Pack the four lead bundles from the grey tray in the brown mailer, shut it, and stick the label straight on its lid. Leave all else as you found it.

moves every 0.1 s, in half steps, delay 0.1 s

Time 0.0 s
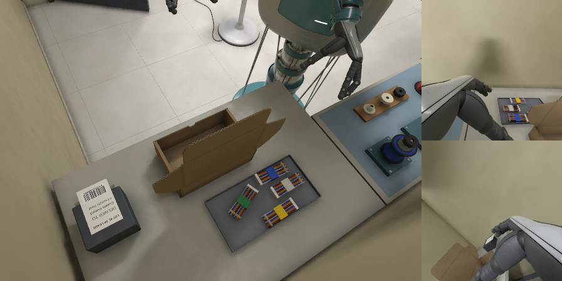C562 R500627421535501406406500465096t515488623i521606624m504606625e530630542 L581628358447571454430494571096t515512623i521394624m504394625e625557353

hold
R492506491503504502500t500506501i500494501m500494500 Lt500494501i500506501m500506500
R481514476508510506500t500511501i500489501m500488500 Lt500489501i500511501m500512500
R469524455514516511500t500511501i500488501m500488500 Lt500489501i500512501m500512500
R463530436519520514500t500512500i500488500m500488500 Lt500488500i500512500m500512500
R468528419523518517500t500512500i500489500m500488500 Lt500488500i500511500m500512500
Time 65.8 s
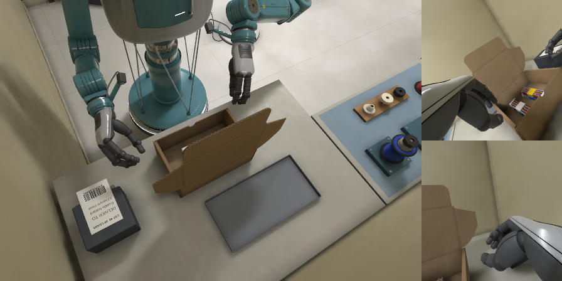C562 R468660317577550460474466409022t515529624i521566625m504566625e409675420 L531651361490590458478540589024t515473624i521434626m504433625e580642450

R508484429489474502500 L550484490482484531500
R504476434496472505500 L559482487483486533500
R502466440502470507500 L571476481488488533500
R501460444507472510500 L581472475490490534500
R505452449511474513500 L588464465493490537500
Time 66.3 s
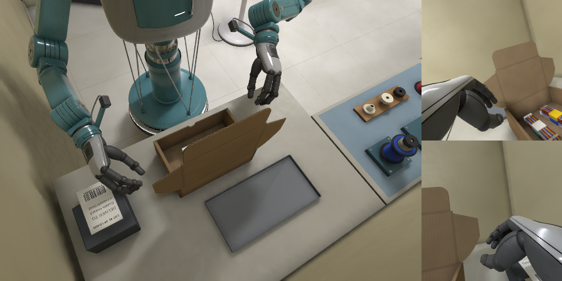C562 R470655301584550477498461408024t515527624i521566626m504566626e394657397 L545646356472578444455541579024t515473624i521434626m504433625e584645460

R512446454515474513500 L586462457496488536500
R520444460515476513500 L572458446498486536500
R527446467515480513500 L551464438501484533500
R531460481513486512500 L523476442501484526500
R529476491510494510500 L502490454501488516500
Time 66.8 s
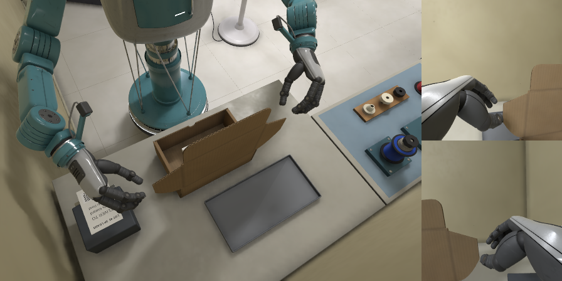C562 R475642291579561501521474406024t515527624i521566626m504566626e401636379 L562636343457565438435525572024t515473624i521434626m504433625e585641457

R518492499 L493498475500494507500
R506496499502500501500 L496500492
hold
hold
hold
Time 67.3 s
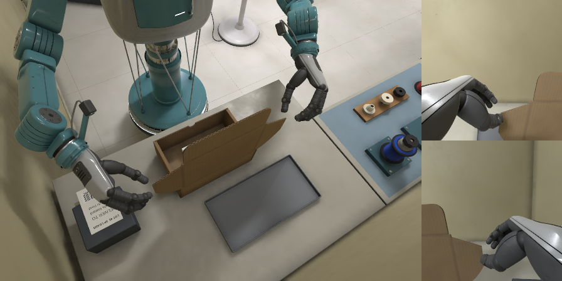C562 R478640291577563505524478405024t515527624i521566626m504566626e406630376 L562635338456563436431522569024t515473624i521434626m504433625e582641451

R508512503t500501500i500499500m500499500 L492510494i500501500
R517520507t501507499i500495499m500497499 L483518490503500500500t501493498i500506498m500502499
R524526511t500502500i500497500m500497500 L478526486t500498500i500503500m500502500
R523524512t500505499i500496499m500498499 L478524486t500495499i500504499
R523524512t501511497i500493498m500496499 L477524488t501487497i500508498m500504499e489508492
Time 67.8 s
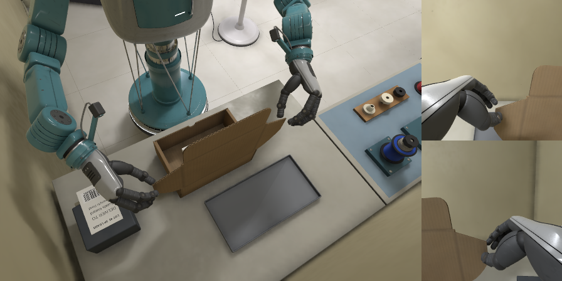C562 R481644292577563505524478405018t515531624i521563625m504564625e407632377 L559639336456564437431521570018t516470623i521438625m504435625e580642450

R519520511t500499500i500501500m500499500 L480520490t500501501i500499500m500501500
R512512507t500497501m500500501 L488512493t500499500i500501500m500502500
Rm500502501 Lt499507502i500495502m500500501
R500500500 Li500497501
Rt500501501i500498501m500497500 Lt500501501i500500501m500502500
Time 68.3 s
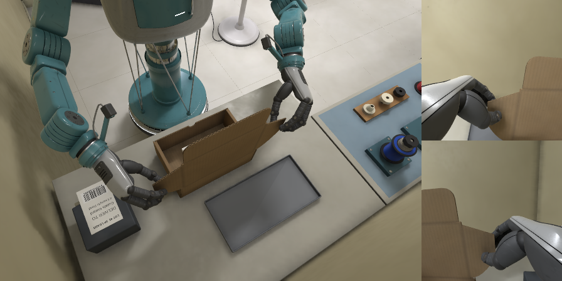C562 R485647294577563505524478405017t515531624i521563625m504563626e408635378 L555642334456564437431521570015t515467624i521439625m504437625e577644448

Rt500505500i500496500m500494499 Lt500496500i500505500m500505500
Rt500505500i500495500m500494500
Rt500506500i500493500m500495500 Lt500495500i500506500m500505500
Rt500504500m500495500 Li500505500m500505500
Rt500504500i500494500m500495500 Lt500497500i500505500m500505500
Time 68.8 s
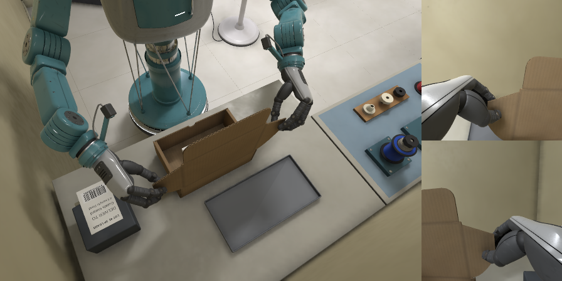C562 R484647294577563505524478405006t515536624i521558626m504557626e408635378 L555643335456564437431521570006t515464624i521443626m504442625e577644448

Rt500505500i500494500m500494500 Lt500496500i500506500m500505500
Rt500501499i500498499m500499499 Lt500496500m500505500
Rt501512495i499491496m500496497 Lt500495499i500505498m500502499
Rt503524489i498485492m500494495 Lt502483493i499512494m500504497
Rt504531484i498481490m501490494 Lt503471486i498518490m500507495
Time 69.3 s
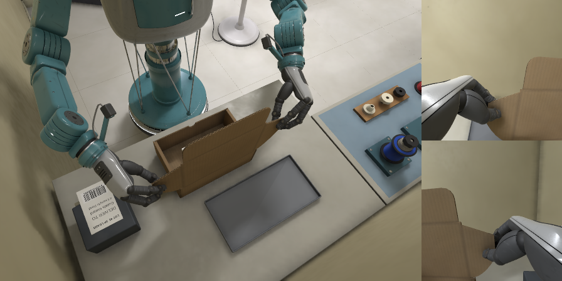C562 R484647294577563505524478405000t515539624i521552625m504553625e408635378 L555642335456564437431521570000t515463625i521448626m504447626e577644448

Rt504529485 Lt504470484i498519489m500509494
Li497521490m501510495
Rt503528486 Lt503472486
hold
Li497521489
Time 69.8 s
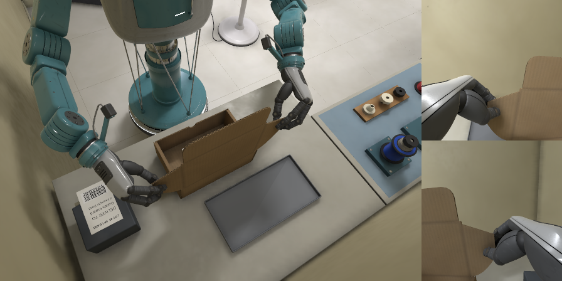C562 R485647294577563505524478405000t516541623i522552625m505553625e408635378 L555643334456564437431521570000t516460623i522448625m505447625e577644448

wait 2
R496500505497512500500 L496500505498488499500
R494502511497524500500 L492502511497476498500
R493502520497532498500 L487500515495468496500
R496500522497534498500 L488500513497466498500
R498500523498536499500 L486500512498464499500
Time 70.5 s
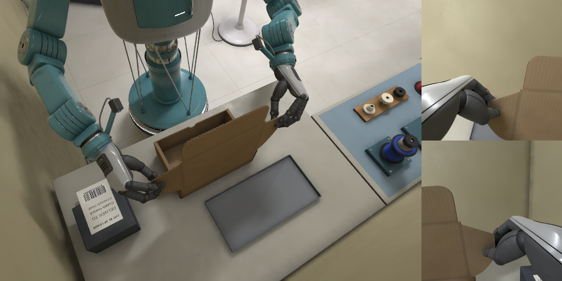C562 R484647296577563493510477403000t516541623i522552625m505554625e403639381 L554643336466563431423523559000t515460623i521449625m505447625e573648448

R499500522500538500500 L482500511498464499500
R502500521501538498500 L480500510498464499500
R503500522501538498500e529538524 L478500509500464500500t505472486i498520490m500512494
R506500522500538500500 L477500508500464500500
R508500523500538500500t505527487m499488494 L476500505500462500500e448498462
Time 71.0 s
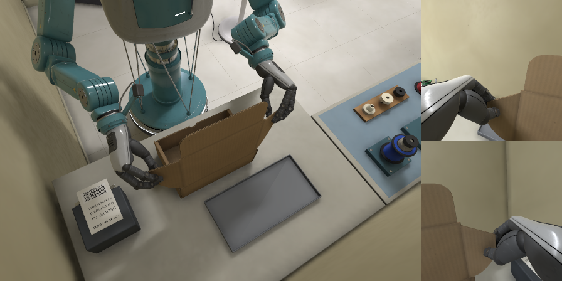C562 R483647301571563468478476405000t515541623i522552625m505555625e405650387 L551643339490563423408524531000t515460623i521449625m505446626e561654442

R509502524503538500500 L475502504502462501500
R511502523504538498500 L475500504500464503500
R512500524508536496500 L473500503501466506500
R513500527512534494500e549498504 L473500503500466510500
R514504528516530489500e534490495 L468502503499470514500
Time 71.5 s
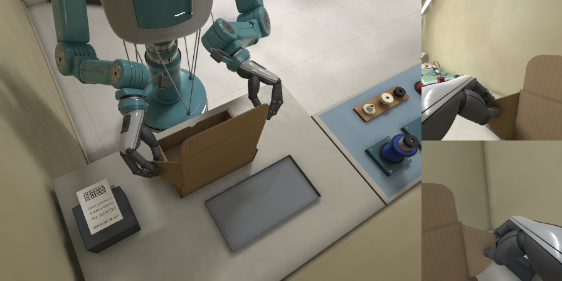C562 R483647305558563448448479417000t515541623i522552625m502554625e417656392 L547642341514563423402521500000t515460623i521448625m505447626e548653433

R513506529519524481500e522490494 L466504505497474520500e459482475
R513512532517518473500e510498500 L468508506492480524500e476484482
R512514531513514469500e496506505 L468510506485484527500e487492491
R509520532508510466500e485516514 L467516511479488525500e494504501
R507524530500506466500t504529486m502491496e481528526 L466520512475492521500e500514510
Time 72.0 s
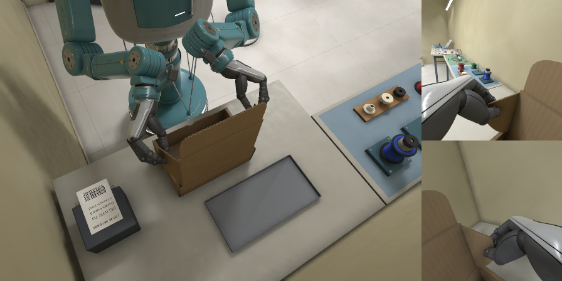C562 R486648313558559443430500429000t516540624i522552625m503552624e421656392 L540644343520561424403503477000t515460623i521449625m505447625e539649428

R506530529493504465500e478538541 L468524513470496517500e506522519
R504534528486502465500e475546551 L469530515469498512500e503532530
R499538524480500470500e477550562 L471536519468500503500e495544541
R498542523473498475500 L475542521466500495500
R496544519470498483500 L480546520471502486500
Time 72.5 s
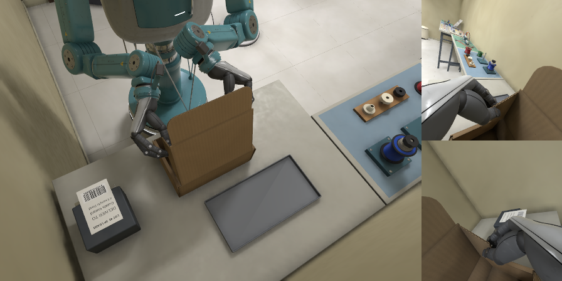C562 R486654319569534436429515431000t517539624i522551624m504553624e415665402 L533649347519541411405485473000t515461624i521449625m505448625e539656434

R494544515468498489500 L485546521475504479500
R494540511471498496500 L490542517483504475500
R495534506474498501500 L493536512489502477500
R500522503484498501500 L494524505t505469485m500510494e497512515
L496514502501502496500
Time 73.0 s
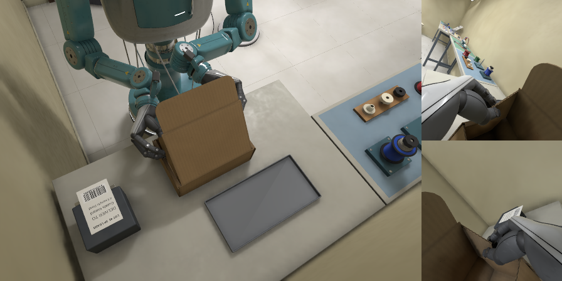C562 R483661322571510430429501429000t516539624i522551624m504552624e411672414 L531657352525518405403496474000t515461624i521450625m505448625e540663443

hold
Rt503530484
hold
Lt502483494i499510496m500504498
Lt500499500i500501500m500500501
Lt500501500i500499500m500499500
Lt500501500i500498500m500498500
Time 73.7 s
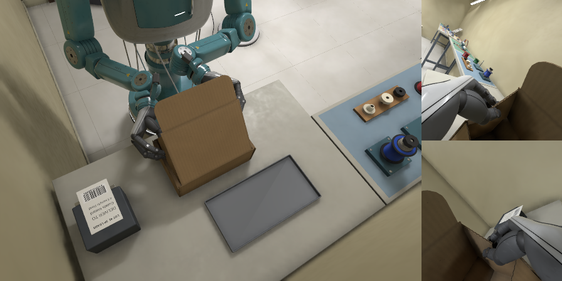C562 R483662322571507430429500429000t516539624i522551624m504552624e410673415 L530658353525517405403498474000t515463625i521449625m504448625e539664444

Lt500501499i500498499m500498499
L500502497t500502499i500498499m500497499
Lt500508500i500490500m500490500
Li500486499m500486500
Li500488500m500490501
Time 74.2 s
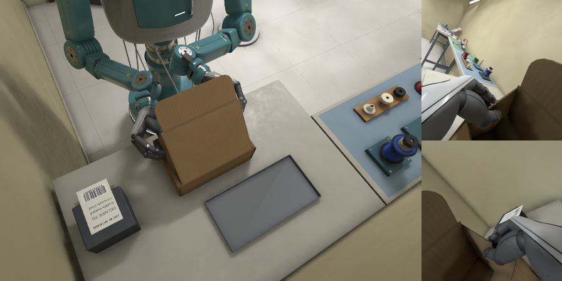C562 R483662322571507430430500429000t516539624i522551624m504552624e411673415 L530659352524518405403498475011t516468624i521442625m504441625e539664444

Li500495500m500496500
Li500500501
Lm500501500
hold
Li500501500
hold
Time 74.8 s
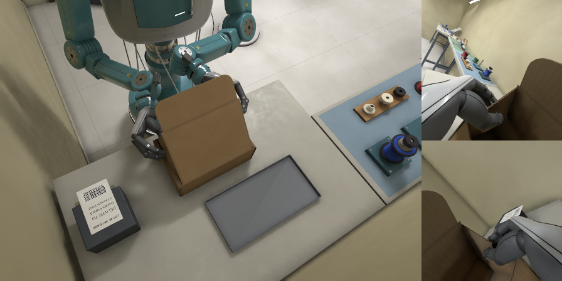C562 R484662322571507430430500429000t516539624i522551624m504552624e411673415 L530659352524518405403498475022t516472624i521435625m504434625e539664444

hold
L499502504
L494502511
L490502520
L487502528e485518524
L485504534e482524531
L482504539e482524531
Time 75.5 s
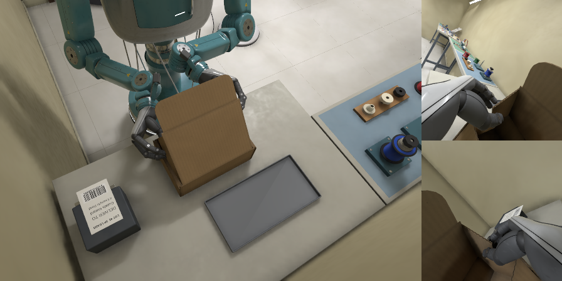C562 R484662322571507430430500429000t516539624i522551624m504552624e411673415 L528659356524518405403498475022t516472624i521435625m504434625e538666447

L488498541502504497500t500506500i500494500m500494500e498520533
L503484540506512495500t500511500i500488500m500489500
L513472532513520492500t500514500i500486500m500486500
L513464522518528489500
L511458513518532486500
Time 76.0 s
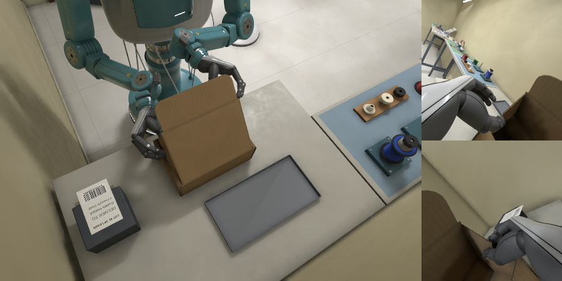C562 R484662322571507430430500429000t516539624i522551624m504552624e411673415 L527657366517522404402502483041t515481625i521425625m504425625e541671455

L509456504518532486500e559482501
L507454500519530487500e555476493
L504450498519532487500e549472487
L500448493519532487500e543470479
L497444488519532487500e537464470
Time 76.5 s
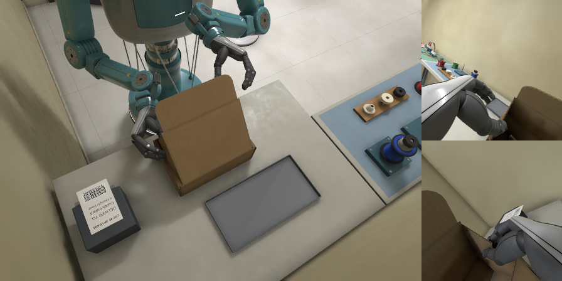C562 R484662322571507430430500429000t516539624i522551624m504552624e411673415 L528646368494538408402515513052t515486624i521420625m504420625e555666455

L493438480519530487500e528458459
L486434475518530486500e521452448
L479432465518532486500e511446438
L470432456519532487500e503440432
L465436450518532489500
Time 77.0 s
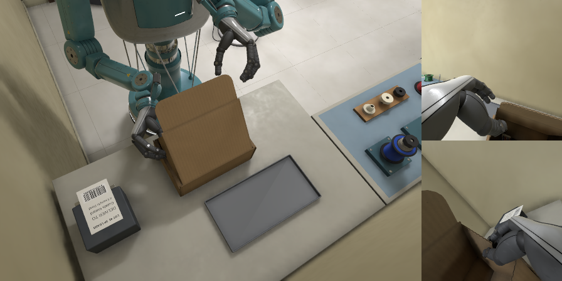C562 R484662322571507430430500429000t516539624i522551624m504552624e411673415 L524630362475555420412522542052t515487624i521420625m504420625e562655444

L462444447518532489500
L460456446519532487500
L459468445519532487500e496428452
L458480446519532487500e510418460
L462490447518530489500e509418467
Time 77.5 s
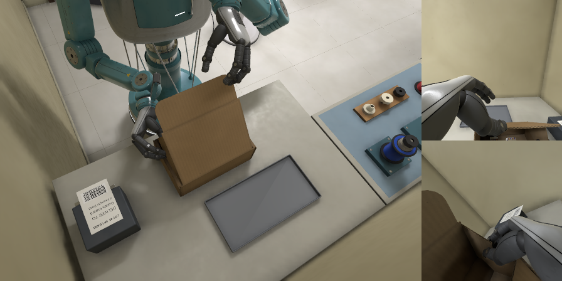C562 R484662322571507430430500429000t516539624i522551624m504552624e411673415 L514617350462571441431521569052t515487624i521420625m504420625e559637428

Rt502531484i497483492m501491495 L464496448518530489500e493434470
L462502447519532487500
L459506448521532488500
L461510449521530488500
L461514449519530487500
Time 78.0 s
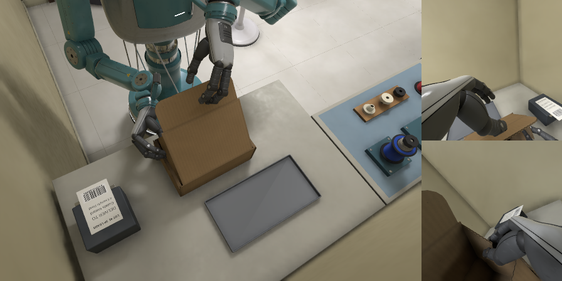C562 R484662322571507430430500429000t516539624i521551625m505552624e411673415 L503616337458584466456513589052t515487624i521420625m504420625e555620419

L461518449519532487500
L464524454517528490500e445444480
L473532465513520492500e459452488
L487528478506512495500e475472494
L496518489
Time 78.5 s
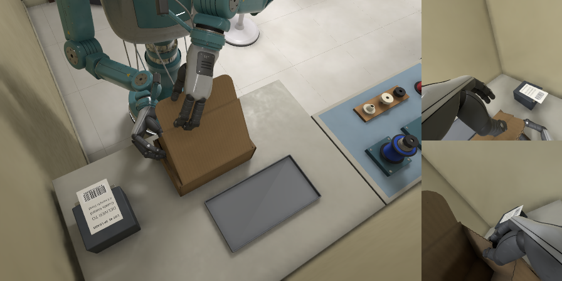C562 R484662322571507430430500429000t516539624i521551625m505552624e411673415 L494621327461592491480501598052t515487624i521420625m504420625e542607413

hold
L501504498
hold
L500502500
L496510509e513504502
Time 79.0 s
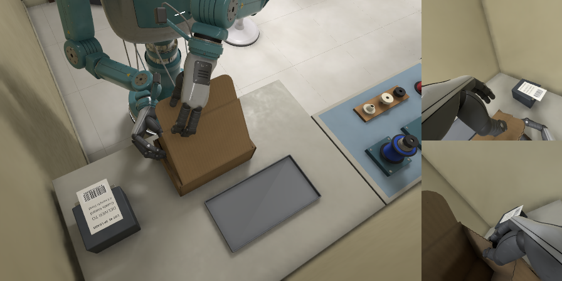C562 R484662322571507430430500429000t516539624i521551625m505552624e411672415 L493623325462592493482500598052t515487624i521420625m504420625e540606413

L492520521500498497500e527512507
L489528529494498495500e535518506
L486534529490500493500e533530509
L487538525486500492500
L486542522484500491500
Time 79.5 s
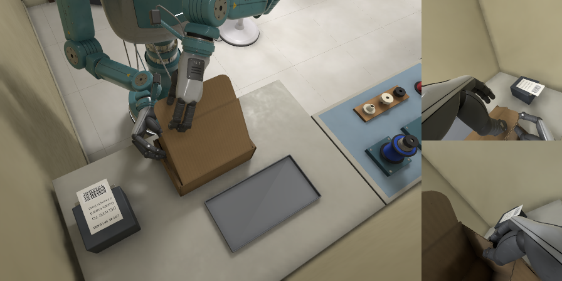C562 R484663323571508430430500429000t515539624i521551625m505552624e411673415 L491629331465593488482506598051t516486624i521420625m504420625e546609415

Ri498484492 L491546516484500491500t498501500
L494550508487502491500
L502552497489500492500t497503500
L508550489490500493500
L511544486492500494500t496502500
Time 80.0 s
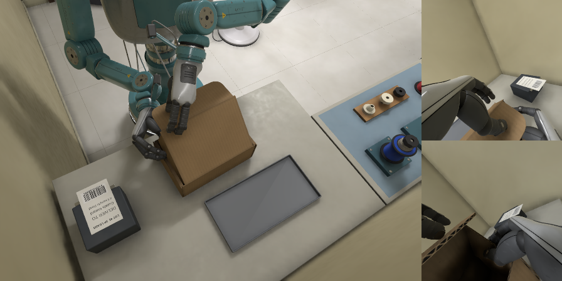C562 R484663322571508430430500429000t514539624i522551624m505552624e411673415 L489639333472593476483519597051t517486624i521420625m504420625e550618417

L511538481
Rt505532484m500492495 L513534479
L513530479502500501500t496501500
L513526482506500505500
Rt504525489i498488495m501494497 L512522484509498504500t496499500
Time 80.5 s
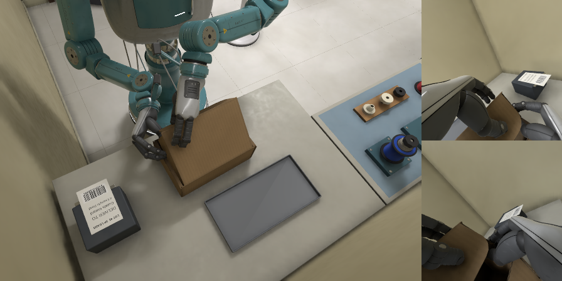C562 R484663322571508430430500429000t515539624i522551624m504552624e411673415 L492647329472593475483521596054t516489624i521420625m504420625e550622418

R499500502t501509497i499496498m500498499 L508516489t498499500i500501500
Rt500499500i500501500m500501500 Lt499494500i500504500m500502500
Rt500499500i501501500m500501500 L505508496500500500500t500492500i500505500
Rt500498500i501502500m500502500
Ri500502500m500502500
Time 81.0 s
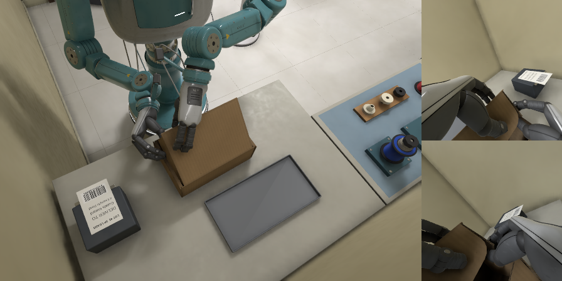C562 R484663322571508430430500429002t514537624i522553625m504553624e411673415 L492649327470593478483517597053t516488625i521421625m504420625e549622417

Rt500495500i500506500m500506500 L504506498
Rt501495500i500508500m500507501
Rm500506501
Rm500504501
hold
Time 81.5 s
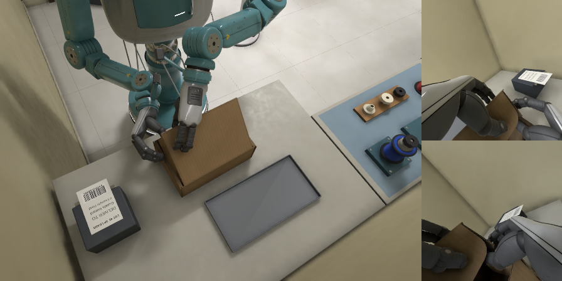C562 R484663322571508430430500429014t515531624i522561625m504561625e411673415 L492649327470593478483517597052t516488625i521421625m504420625e549622418

Ri499501500 Lt500495500i499503500
hold
R496500505
R491502513
R483502523 Lt500496500
R479502532
R476502537e468504523
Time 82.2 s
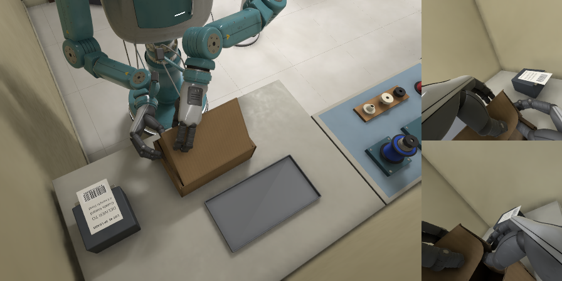C562 R482663325571508430430500429016t515531624i521562625m504562625e408674417 L492649327470593478483517597052t516488625i521420626m504421625e549622418

R477502535e467502521
R483500527
R490502517 Lt499495499
R494500508 Lt499494499
hold
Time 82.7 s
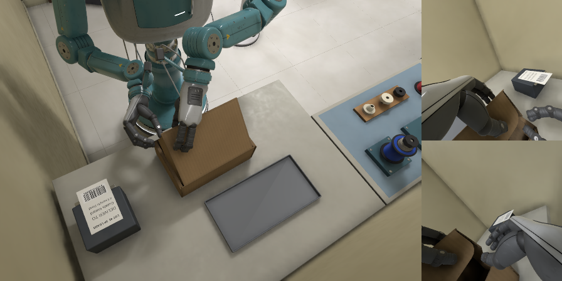C562 R477663333571508430430500429016t515531624i521562625m504562625e402675422 L493649327470593478483517597053t516488625i521421626m504421625e549622418

Lt499495500
R501502498 Li500502500
Lt499496500m501500500
R490498503500500503500t500494500i500506501m500506500 L503510500495498496500
R474494508504498508500 L499520504487498491500
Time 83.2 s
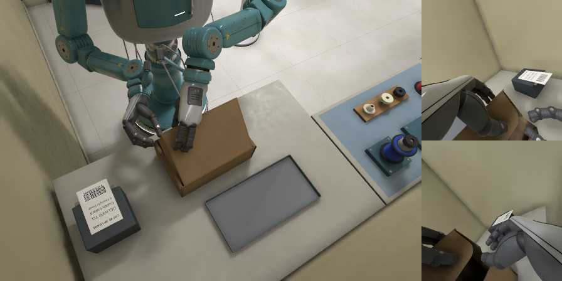C562 R476663333571508430430500429016t515531624i521562625m504562625e401675423 L493649327470593478483518597053t516488625i521420626m504421625e549622418

R461492506509494514500 L494530511479496485500e510522510
R459492492513490522500i500502500 L492534514476496482500m499500500
R463492480516488529500 L492536514473498483500t499495500
R467494471516488532500 L493538512473498483500
R470496466517488530500 L494536511478500486500t500498500i500501500
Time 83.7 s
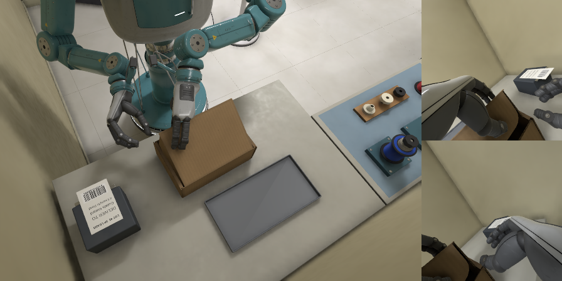C562 R467662332572528437436495424028t515525624i521568626m504568625e390670419 L491655330483589458484539591053t516488625i521420626m504420625e551628420

R472496464519488531500e459448440 L496530509488500493500t500501500i500501500m501500500
R474496468517488530500e465448447 L497522508499502504500i500499500m501499500
R476496472515490526500e472454457 L499514504514502515500t500501500i500499500m501499500
R484498481511494518500 L502508504526502519500
R492500491 L499506504531500518500t500501500i500499500m500499500
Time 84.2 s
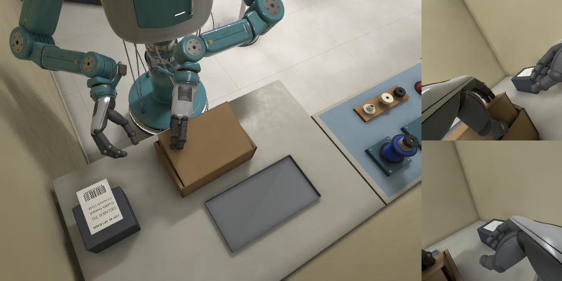C562 R460662325567554450445491417028t515525624i521568626m504568625e380658405 L490660333480588456484541590057t516490625i521418626m505417625e552634423

L496510505534498515500t500502500i500497500m500499500
L495516506533498509500
L495522506528498506500m500501500
L495524504518500503500e490492493
L498524503509500502500m500503500
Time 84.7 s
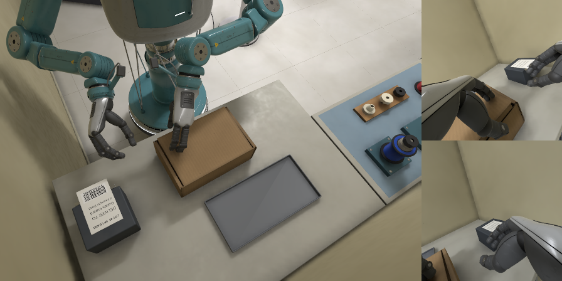C562 R459662324567556451446491416028t515525624i521568626m504568625e380656404 L488664335472594480480515597062t516492625i521416626m505413625e549631421

L499520502
L499516502m500504500
L499516502
L499508502m499505501
L499496502m499506501
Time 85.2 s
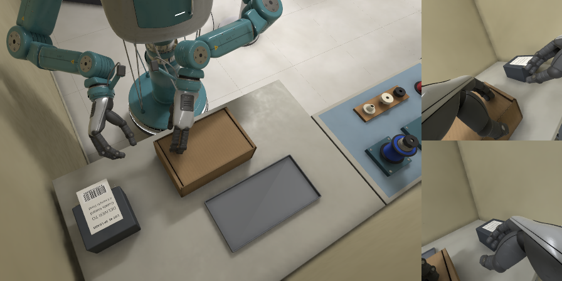C562 R459662324567556451446491416028t515525624i521568626m504568625e380656404 L488666335472594480480514597063t516492625i521416626m505413624e549631420

L503482502502502501500t499495500i500504500
L509466504497508500500
L526458505491516498500i500504500m500505500
L550464502488524496500t500496500i500505500m500505500
L569476501485530494500t500496500i500505500m500505500
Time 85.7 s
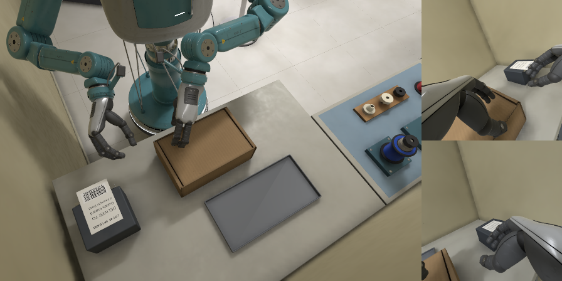C562 R459662324567556451446491416028t515525624i521568626m504568625e380656404 L492659336471594480488517598053t515488625i521420626m504420625e553629421

L577482500484532495500t500496500i500505500m500505500e574484535
L577486500484532495500t500496500i500506500m500505500
R500500500 L577486500484532495500t500496500i500506500m500505500
L577488500484532495500t500496500i500506500m500505500
L578488498482532494500t500495500i500506500m500505500
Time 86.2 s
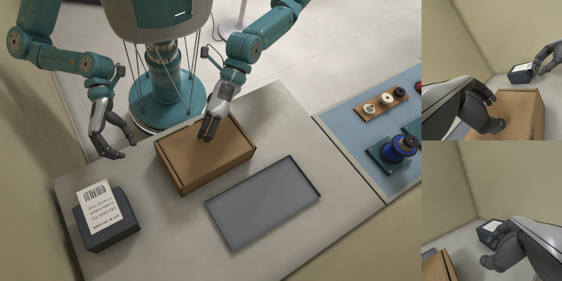C562 R459662324567556451446491416028t515525624i521568626m504568625e380656404 L511655336469592475517531593039t515482625i521428626m504428625e571625430

L580488496482532494500t500495500i500506500m500505500
L578488498482532494500t500495500i500506500m500505500
L568488498484530495500t500495500i500507500m500505500
L553492499488524496500t500495500i500507500m500505500
L533494499492516497500t500495500i500507500m500505500
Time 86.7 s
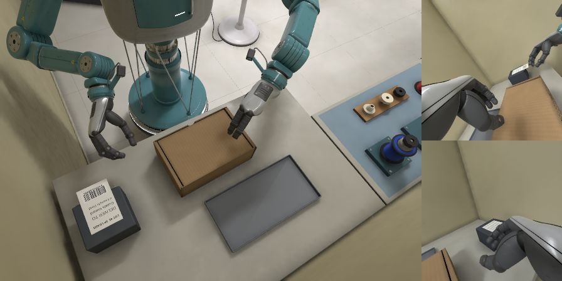C562 R459662324567556451446491416028t515525624i521568626m504568625e380656404 L531651335466589469542544580024t515475625i521437626m504435626e579624436

L514498501t500494500i500507500m500505500
L503500500498502499500t500494500i500507500m500505500
Lt500494500i500507500m500506500
Lt500494500m500506500
Lt500494500m500506500
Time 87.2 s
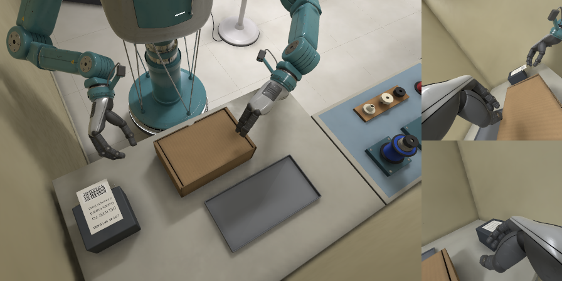C562 R459662324567556451446491416028t515525624i521568626m504568625e380656404 L534651335465588469546545576007t516467625i521447626m504443626e579625437

Lt499494499m500505499
R500500497499496502500 Lt499494500
R500498490494492505500e498502503 Lt500494500
R500496483486486512500e500508510 Lt500498500i500501499
R497496478480482517500e501512516 Lt501491497i499507497m500503499
